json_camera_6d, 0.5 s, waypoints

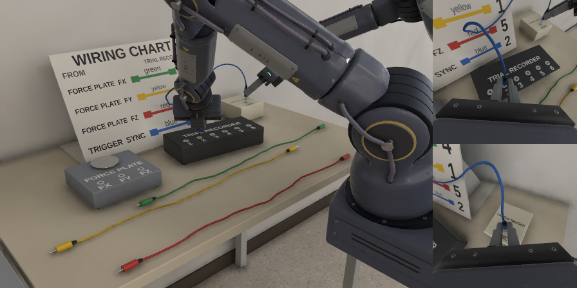R 104 -170 1368, -67 55 50, 33 -38 87, 10. L -45 -51 1095, 0 35 94, 100 -1 1, 11. Base. Camera 488, -1 -92 -40
{"right": {"position": [0.104, -0.170, 1.368], "rotation": [-0.664, -0.745, -0.069, 0.330, -0.375, 0.866], "gripper": 0.010}, "left": {"position": [-0.045, -0.051, 1.095], "rotation": [-0.014, -0.935, 0.353, 1.000, -0.013, 0.005], "gripper": 0.011}, "base": [0.000, 0.000, 0.000]}

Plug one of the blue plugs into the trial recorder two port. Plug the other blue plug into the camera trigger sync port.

{"right": {"position": [0.105, -0.168, 1.369], "rotation": [-0.672, -0.738, -0.065, 0.328, -0.375, 0.867], "gripper": 0.000}, "left": {"position": [-0.045, -0.048, 1.097], "rotation": [-0.016, -0.933, 0.361, 1.000, -0.017, 0.002], "gripper": 0.000}, "base": [0.000, 0.000, 0.000]}
